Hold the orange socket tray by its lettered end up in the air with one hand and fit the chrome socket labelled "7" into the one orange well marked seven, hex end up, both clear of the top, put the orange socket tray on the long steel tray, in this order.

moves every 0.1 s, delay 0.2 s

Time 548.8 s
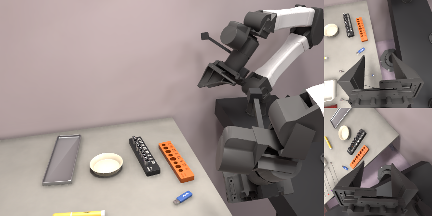C527 R530600485448585488542537583075 L539600392496571570600497508075

hold
R499500499499503500500 L498501501499502502500
R497499496496508499500 L494503504498506506500
R495501493492516497500 L488506508497512513500
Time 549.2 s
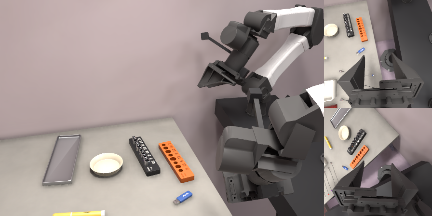C527 R531600484448585488542538583075 L539600392497571570600497508075

R493502489487526494500 L482507513497519521495
R493502486483535493500 L478508516496524527500
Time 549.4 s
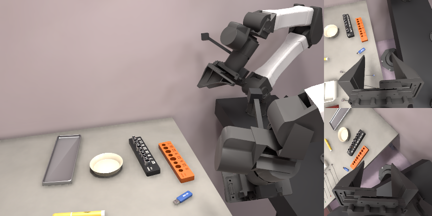C527 R530601484449585489547538580075 L538601393497572569600500505075

R492502484481542492500 L475509518495528531497
R493504483480545491500 L473510520495530533500
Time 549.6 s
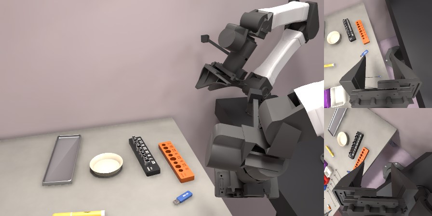C527 R529602482452587490565542564075 L535602396496573569598516489070

R494506483480548491500 L472511521494531534496
R495508483481548491500 L472511522494532534500
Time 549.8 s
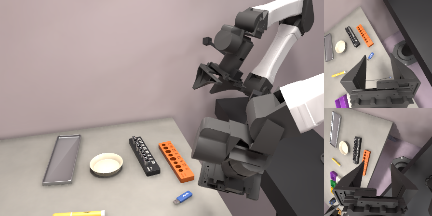C527 R528603479455589492581544539075 L531604399494574567590533472067

R495508483482548491497 L473511522494532534497
R495507483483549492500 L473511523494532534500
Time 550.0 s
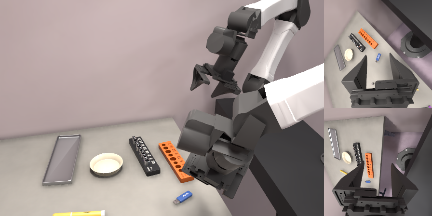C527 R528604478458591494589542517075 L527605401492574567580545460063

R495508484485550492500 L472511523494531533496
R496508485486550492500 L472511522494531533500
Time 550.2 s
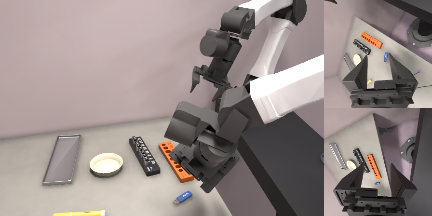C527 R527606475462592496592538487072 L523607405490575566561557445060

R496508485487551492500 L472511522494531534497
R495507484488551493500 L473511522493531534500
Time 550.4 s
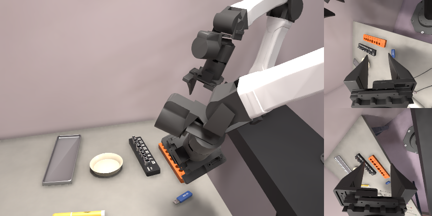C527 R526608472466594499582529451072 L518609409487575565532565431056

R495507484489551494500 L473511522493531534496
R495507484490551495500 L472511523493531534500
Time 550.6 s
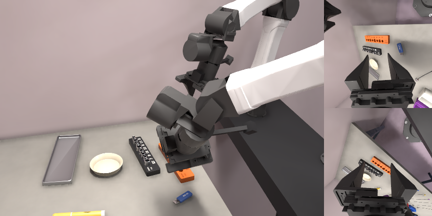C527 R526609470469595501570523433072 L515610412485574565512567427053

R495508485490552496497 L471512523493531534497
R494508485491552496500 L471512522493530534500
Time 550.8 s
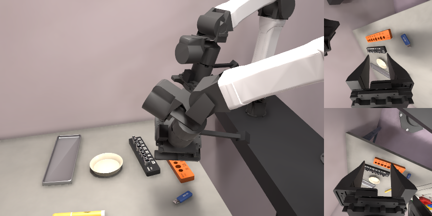C527 R525610467473596504547517414072 L511612415483574565486564424049

R494508485492552496500 L471511522493530535496
R494507485494552497500 L471511522492530535500
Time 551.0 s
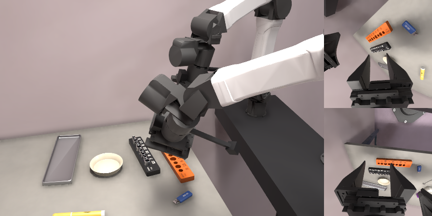C527 R524612465476597506519510402069 L507614419480573566460555427046

R494507485495552498500 L471510523492530535496
R495507484496552498500 L470512524493527533500
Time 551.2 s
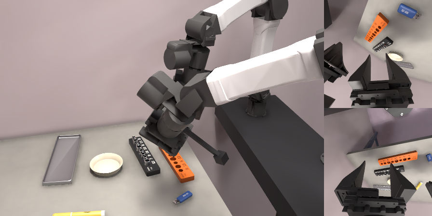C527 R523614462481598508482505402069 L501616423477571566433538436042

R495507482497551499497 L470515524494524529500
R496507483498550500500 L470520524495518523500
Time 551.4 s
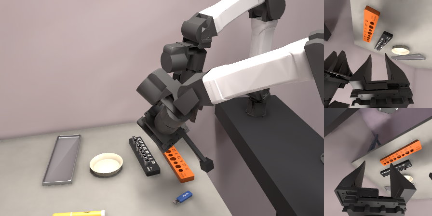C527 R523614460484598510460503408069 L498617425475570567421525444038

R496507485499547500500 L471525524496512516496
R496506487499539500500 L475524521498507509500
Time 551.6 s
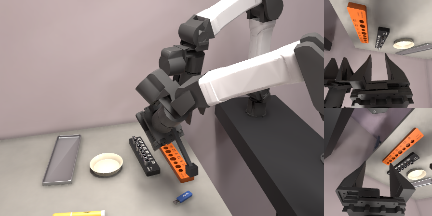C527 R522616456489599513429502430066 L492621430473568568410507457038

R496505490500528500500 L481520517
R498503493500517500500 L487513512
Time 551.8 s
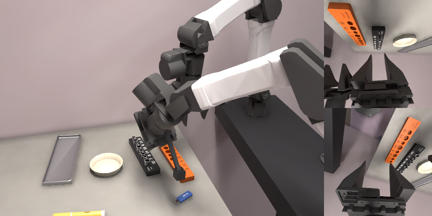C527 R522617454493599515413501450066 L488625433472567568408501462034

R499502496500509500500 L492507508500500502500
hold
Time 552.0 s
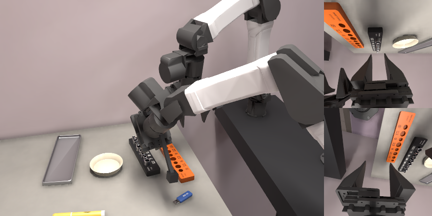C527 R521618453494599516409501459066 L486627435473567569407501462034

hold
hold
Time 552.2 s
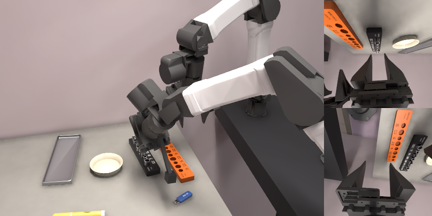C527 R521618453494599516407500464066 L486627436472567569407500462034

L496505505500501502500
L495508508499502503500
L493512513499503504500
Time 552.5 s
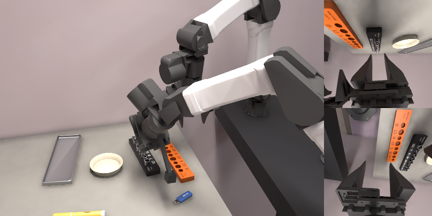C527 R521618453494599516407500464066 L486628436472567569407500462034

L491515517499504505500
L491517519500504505500
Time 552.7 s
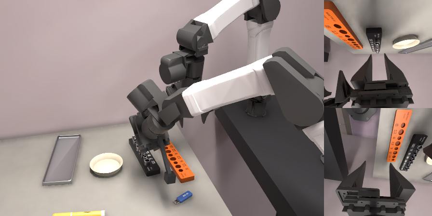C527 R521618453494599516407500464066 L485629437473567568407499463034

L492518518500504504500
L494517515
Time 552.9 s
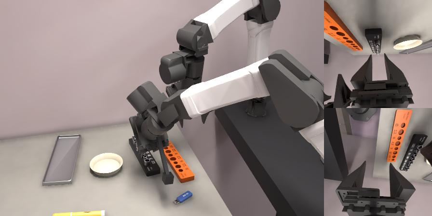C527 R521618453494599516407500464066 L484631439473567569406497466034

L495516512
L496514510
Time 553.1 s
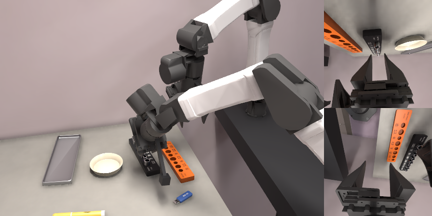C527 R521618453494599516407500464066 L483634442473567569406496467034

L496512509500500501500
L496509507
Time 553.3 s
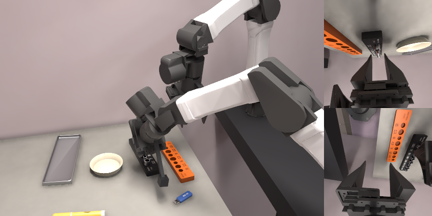C527 R521618453494599516407500464066 L483636443473567570405496468034

L496507506
hold
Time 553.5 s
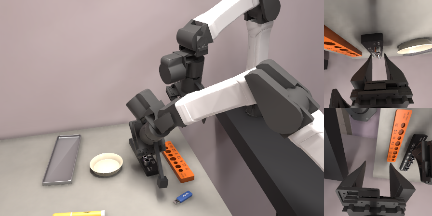C527 R521618453494599516407500464066 L483638444473567570405495468034

hold
hold
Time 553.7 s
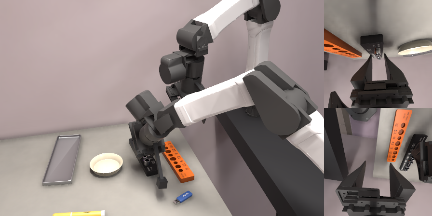C527 R521618453494599516407500464066 L483639444473567570405495468034

L498503504500499501466
hold
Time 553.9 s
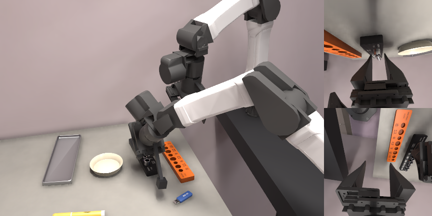C527 R521618453494599516407500464066 L482639445473567570405495468034

hold
hold
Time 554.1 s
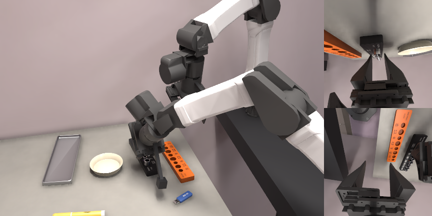C527 R521618453494599516407500464066 L482639445473567569405495468023

hold
hold
